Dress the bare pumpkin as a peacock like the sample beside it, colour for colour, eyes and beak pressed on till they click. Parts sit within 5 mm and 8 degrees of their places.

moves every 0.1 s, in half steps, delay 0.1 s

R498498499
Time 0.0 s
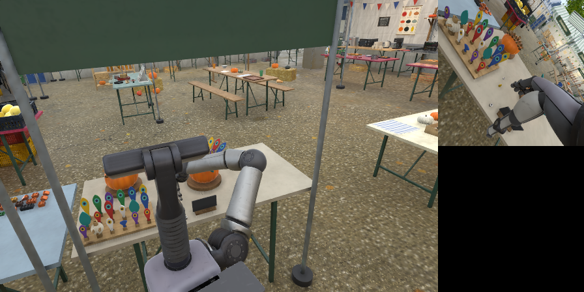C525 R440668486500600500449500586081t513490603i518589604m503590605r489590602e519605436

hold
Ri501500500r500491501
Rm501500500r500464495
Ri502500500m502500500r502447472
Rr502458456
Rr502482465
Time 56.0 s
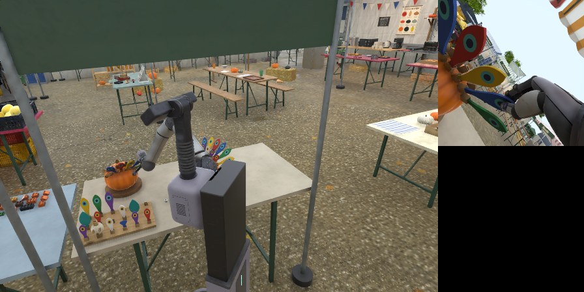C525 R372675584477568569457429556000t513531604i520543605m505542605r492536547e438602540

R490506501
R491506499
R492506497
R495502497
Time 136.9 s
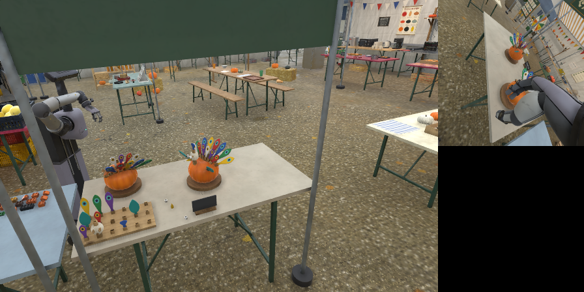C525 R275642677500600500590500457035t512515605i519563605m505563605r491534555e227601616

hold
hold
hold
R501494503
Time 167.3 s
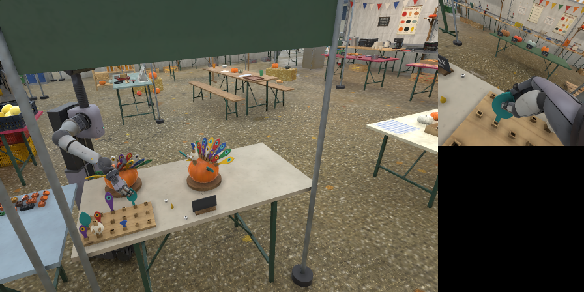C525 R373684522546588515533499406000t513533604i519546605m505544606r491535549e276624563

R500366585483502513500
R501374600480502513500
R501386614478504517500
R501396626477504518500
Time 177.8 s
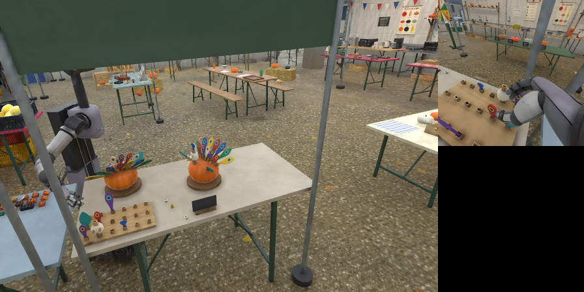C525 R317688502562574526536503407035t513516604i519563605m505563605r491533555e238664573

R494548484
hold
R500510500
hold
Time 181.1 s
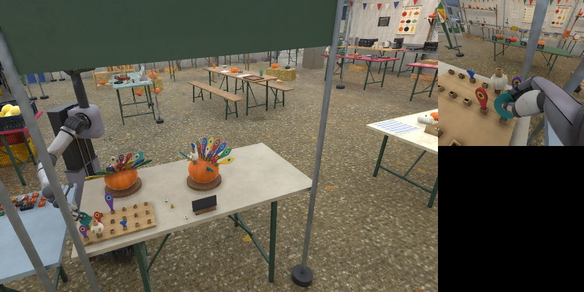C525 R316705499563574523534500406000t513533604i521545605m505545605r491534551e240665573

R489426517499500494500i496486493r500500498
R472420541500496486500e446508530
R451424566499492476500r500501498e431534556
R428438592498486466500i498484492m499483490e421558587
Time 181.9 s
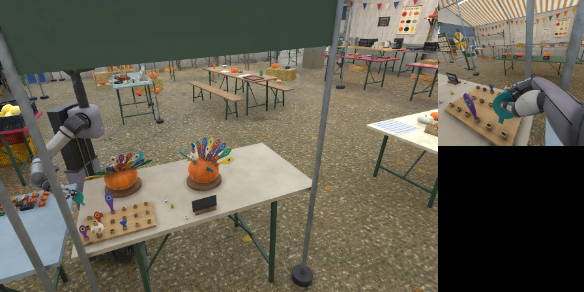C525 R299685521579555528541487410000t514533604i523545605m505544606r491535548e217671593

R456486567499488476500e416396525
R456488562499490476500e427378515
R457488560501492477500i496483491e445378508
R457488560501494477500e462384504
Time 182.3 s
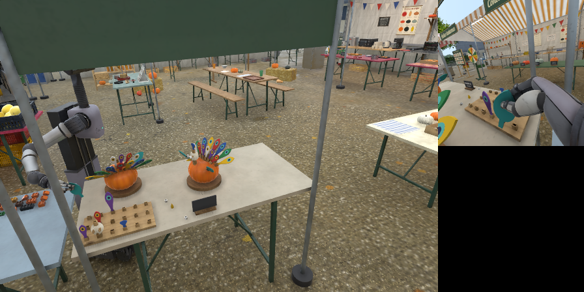C525 R291682533584543534545480413000t514534604i520546605m505544606r491536547e203652597

R458486563501492477500e476390501
R448482583499490468500e485390502
R436478604497486460500
R429478620497486453500e497418508
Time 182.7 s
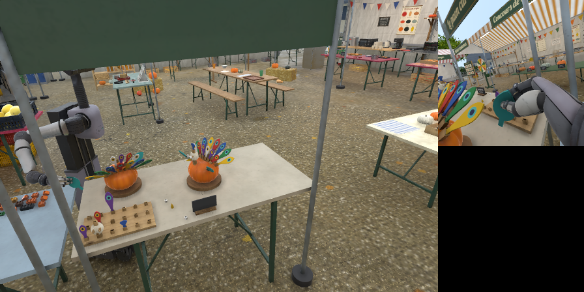C525 R283680547587529539547472416000t514534604i521546605m505544606r491536547e199633598

R431482631496484450500e504440498
R447490637495482447500e513466480
R464498638497482448500e521490463
R495512627498484454500t503532482m499483489e533516445
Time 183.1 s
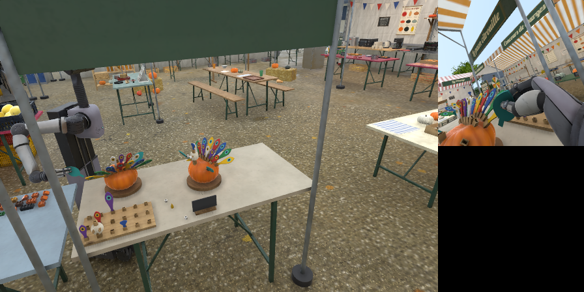C525 R273677567589507546544458421000t514534604i521546605m505544606r491536547e200626598

R520522610497486463500e543534432
R544528580497488475500e548548431
R553530555498492485500
R552528533
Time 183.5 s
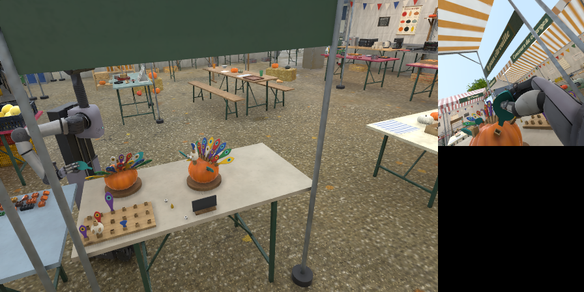C525 R277681585585489552540448424000t514534604i521545605m505544606r491536547e207632586

R544522521500498496500
R533516511
R522510507
R512506503
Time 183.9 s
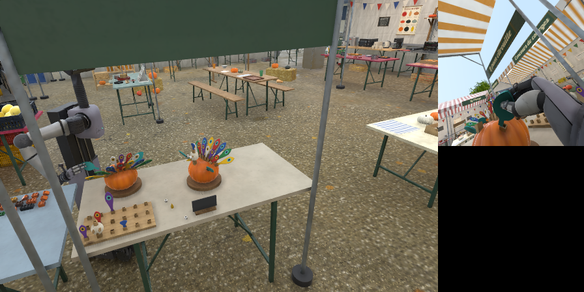C525 R283684588584487553539448424000t514534604i521545605m505544606r491536547e209638584

hold
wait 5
R504500500
hold
hold
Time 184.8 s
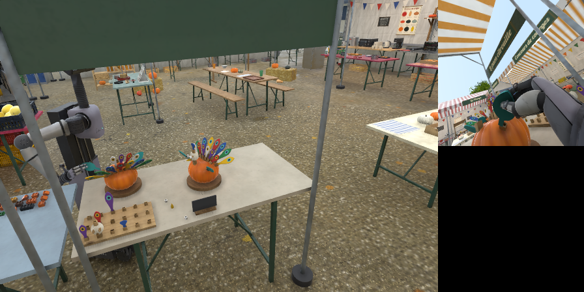C525 R284685588584487553539448424000t514534604i521545605m505544606r491536547e210639584

hold
R503500502498502499500
R506502502495508497500
R509504501490514494500
R511506502489516491500
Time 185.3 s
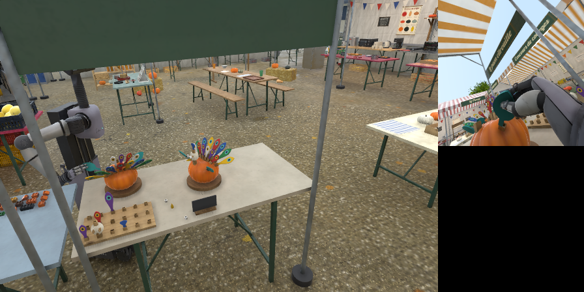C525 R284685588585487551537446424000t514534604i521545605m505544606r491536547e209639584

R512506503
R514506504e508516495
R516506505e507506493
R516506505
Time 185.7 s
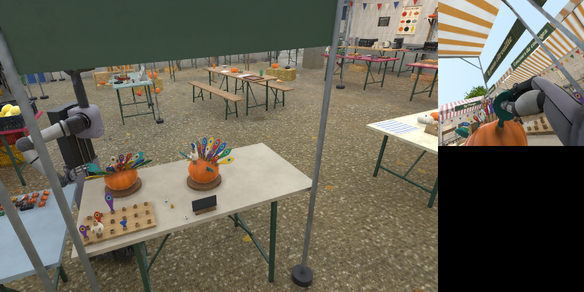C525 R286686588587485546530442425000t514534604i521545605m505544606r491536547e209643586

R514506504499500502500
R514506504
R514506504t502532482i495483491
R514506504
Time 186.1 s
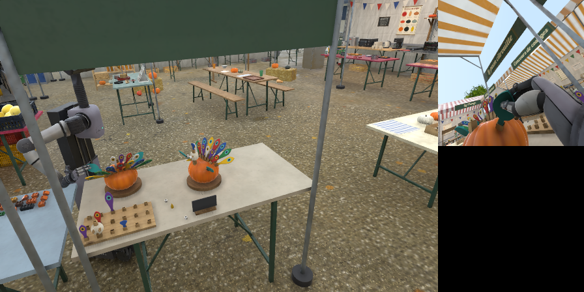C525 R289688588588486546530442425000t514534604i520546605m505544606r491536547e210645585

R514506504
R514506504
R514504504
hold
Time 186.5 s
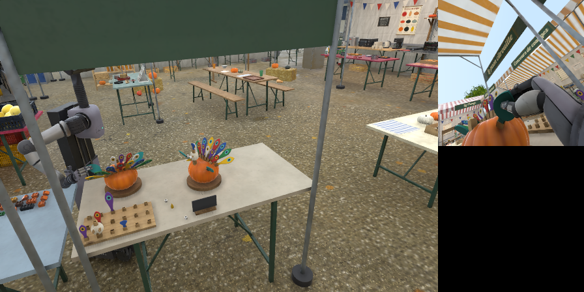C525 R291689589588486546530442425000t513534604i519546605m505544606r491536547e211647585

hold
hold
R505502503500500500500t501522490i498488495m499489494
R505502503t500505498i500497499m500497499
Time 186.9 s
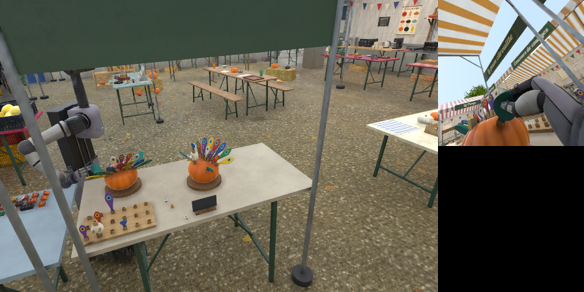C525 R291689589588486546530442425000t513534604i518546605m504544606r491536547e211648585

Rt500499500i500501500m501501500
Rt500498500i500502500m501502500
R502498501t500497500i500503500m500503500
Rt500495500i500505500m500507500r500500501
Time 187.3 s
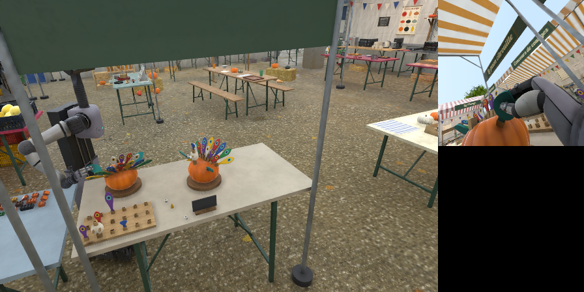C525 R291689589588486546530442425005t513531605i518548605m505547606r491536547e211648585

R496496500t499487500i501514500m500514499r500499504
R494494498t499486500i501514500m500515499r500498505
R487490499i501509500m500510499r500498505
R478486498t500495500r500499504
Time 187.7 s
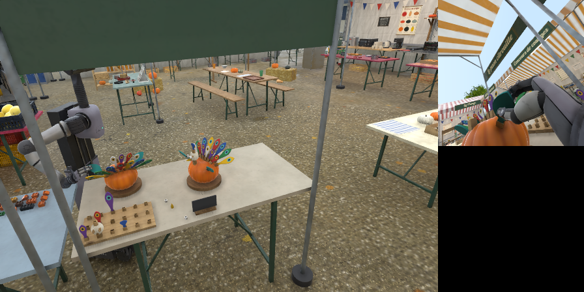C525 R290688589588486546530442425030t512518605i519561605m505561605r491534552e211647585

R458476495
R443464490r500500502
R440458479501502506500
R454456464501504510500
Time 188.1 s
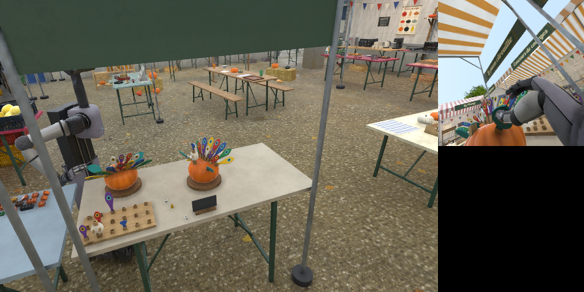C525 R282684587588486546530442425035t512515605i520563605m505563605r491533555e208641586

R486456444504506519500
R518458424505510527500
R550462406505512536500
R570466393507514542500
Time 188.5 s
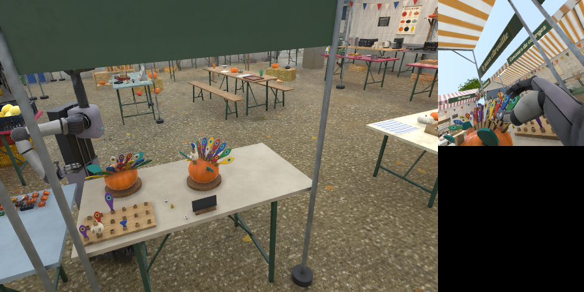C525 R280677576591496542534447422035t512515605i520563605m505563605r491533555e206628588

R583470384509514546500e530436483
R588474380509516549500e533444481
R590480380509518549500e536456478
R590486380507518549500e539470472
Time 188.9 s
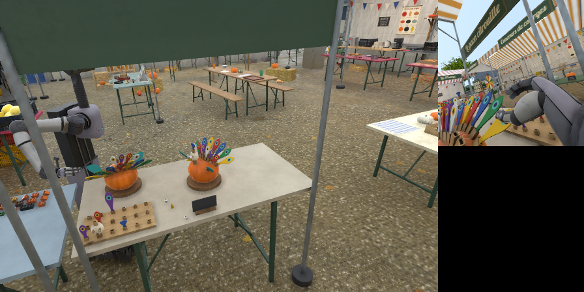C525 R296673553591523535541464417035t512515605i520563605m505563605r491533555e212615584

R590492380507518549500e550478463
R591498378507518549500e562484454
R591506378507518549500
R590514380508518548500
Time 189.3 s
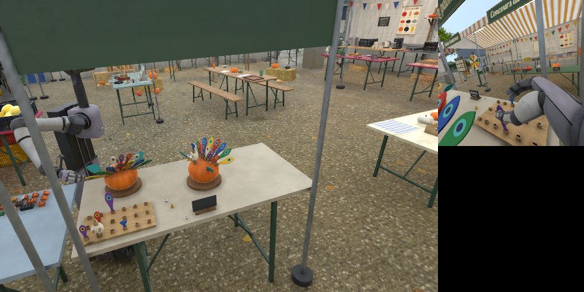C525 R311673532583547528542480411035t512515605i520563605m505563605r491533555e222611577

R588526383506516546500
R585540388507516545500
R575562401506514539500
R562584416505514534500
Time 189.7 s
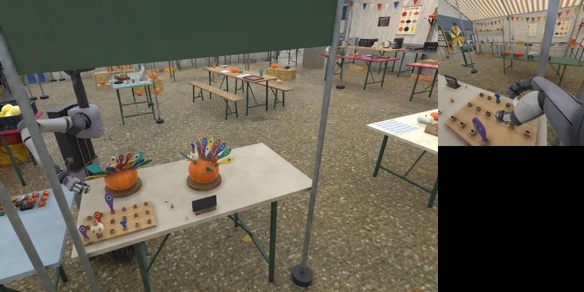C525 R325680513570567525538495408035t512515605i520563605m505563605r491533555e243611567

R543594440502510523500
R525592461500508514500
R508576479
R503554492
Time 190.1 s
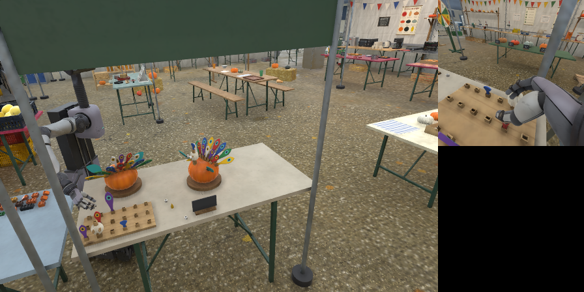C525 R331696504563574523534500406035t512515605i520563605m505563605r491533555e254622562

R500530500499502502500
R499514502
hold
hold
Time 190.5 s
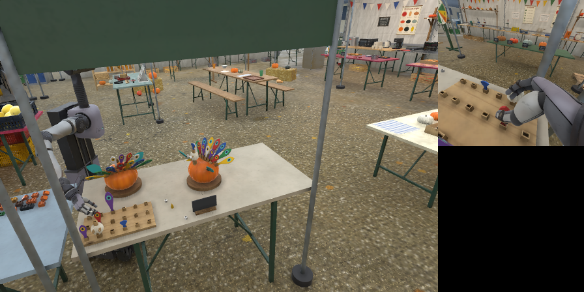C525 R331700504563574523534500406035t512515605i520563605m505563605r491533555e254626562

R501498503
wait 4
R498498503
hold
R498496503
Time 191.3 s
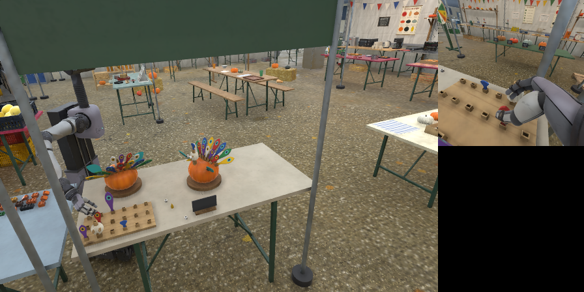C525 R331700504563574523534500406035t512515605i520563605m505563605r491533555e254626562

hold
hold
hold
R498510503t500504500i500497500m500497500
R498522503t500506500i500495500m500496500
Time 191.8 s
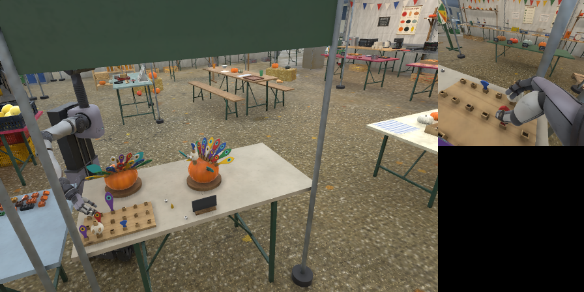C525 R331700504563574523534500406035t512515605i520563605m505563605r491533555e254626562

R498538503m500496500
R499546502t500505500i500495500m500496500
R499542502t500505500i500495500m500496500
R501534503t500505500i500495500m500496500
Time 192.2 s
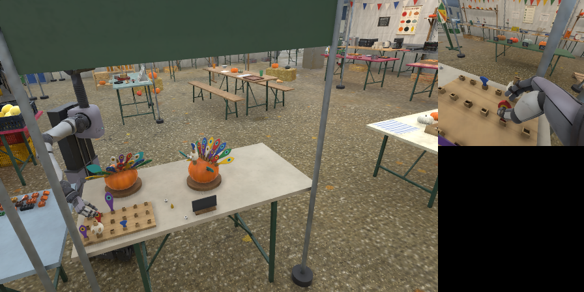C525 R330706504563574523534500406023t513522605i520557605m505558605r491533555e254633562

Rt500505500i500495500m500496500
Rt500505500i500495500m500496500
Rt500505500i500495500m500496500
Rt500505500i500495500m500496500
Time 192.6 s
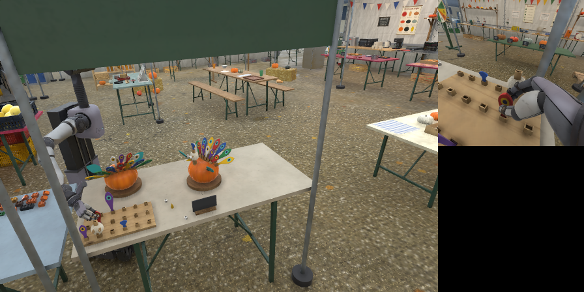C525 R330710504563574523534500406013t513527605i520551605m505554605r491533555e255635562

Rt500505500i500495500m500496500
Rt500505500i500494500m500496500
Rt500503500i500498500m500496500
Rt500501499i500499499m500495500
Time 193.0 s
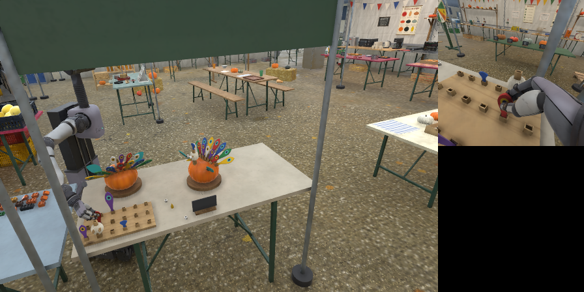C525 R330710504563574522534500406003t513532605i520546606m505548605r491533555e255635562

R500500504t500509497i499494498m500498499
Rt502523491i497487496m500493496r500501498
Rt504533482i495482492m499488492r500500497
R499496502t505535480i494480490m499485491
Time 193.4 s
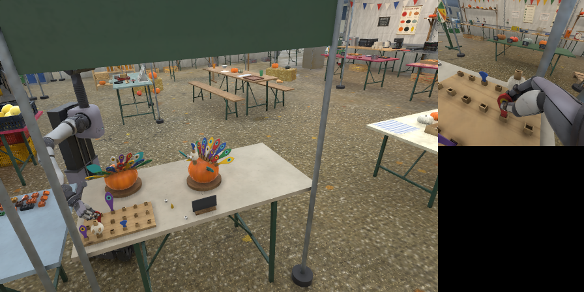C525 R330710504563574523534500406000t513534605i521545606m505547605r491534554e255635562

R499482502i494480490r500500498
R497464501r500500498
R496432502r500500498e486448503
R493406507501500498500r500500498
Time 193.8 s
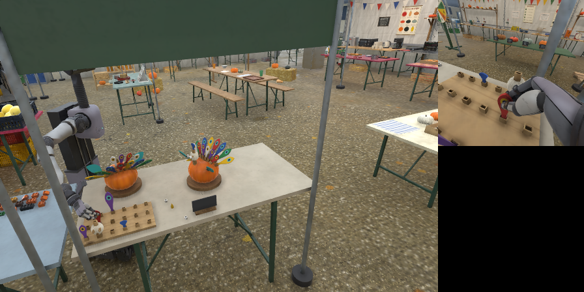C525 R330706504563574523534500406000t512534605i521544606m504546605r491534551e254631562

R485380516503500495500
R475366529507500493500r500501498
R461362546513498487500
R447368561516498482500
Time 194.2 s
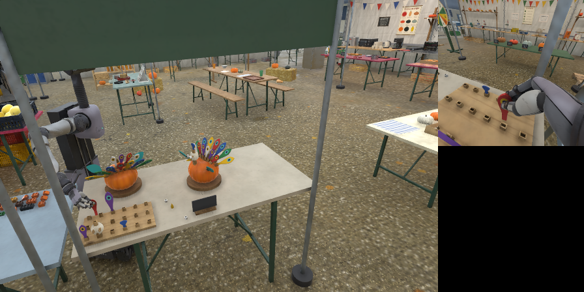C525 R328686506565572524533501406000t512534605i521544606m504547605r491534549e247613566

R431386579520496475500i494480490r500501498e420414558
R421402592525496471500
R413422604529496466500
R409438613532496464500
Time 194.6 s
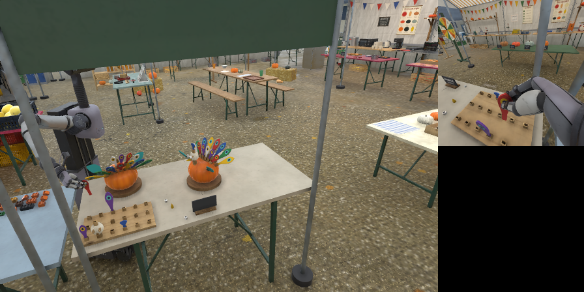C525 R316666520574558533535508407000t512534605i521544606m504547605r491535547e232599577

R410456623533494462500
R418472630533494462500e414490580
R435494636530494464500e426502572
R456514640529494466500e468488546
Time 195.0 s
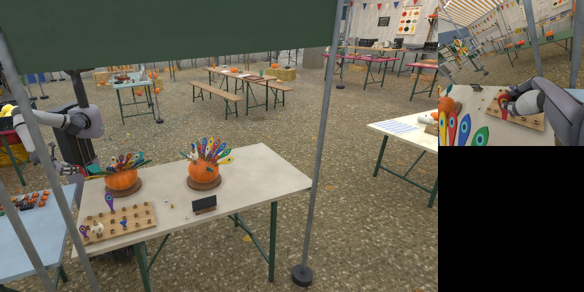C525 R301658541584533544540517410000t512534605i520544606m504547605r491535547e216597591

R485538632523496472500e494494513
R511558618517498480500e500516486
R528566594510498488500e492544471
R533562571e490558468
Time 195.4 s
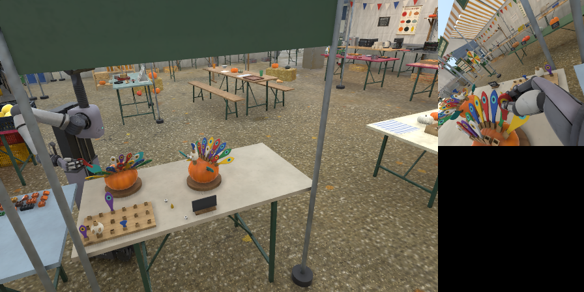C525 R297663561587514547544521413000t512534605i520544606m504547605r491535547e214597593

R531550548502498497500e493554470
R528538534
R521526523
R513516513
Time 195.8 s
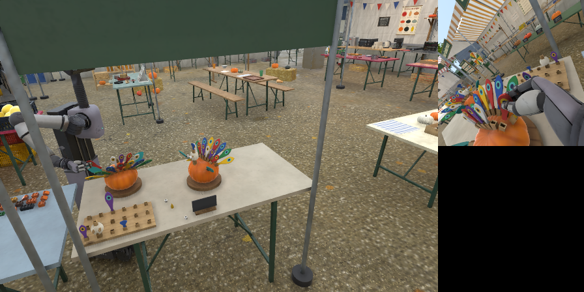C525 R303672571587509548546522414000t512534605i520544606m504547605r491535547e212607588

R507508507
hold
R503500502
R503500502
